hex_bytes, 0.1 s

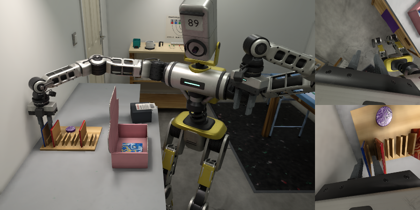R -497 606 951, 0 100 0, 100 0 3, 27. L 300 358 714, 0 100 0, -56 0 83, 40. Base. Camera 698, 2 45 89, 100 -4 0

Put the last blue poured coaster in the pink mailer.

800800800800800800C06800800800800800800A39800800800
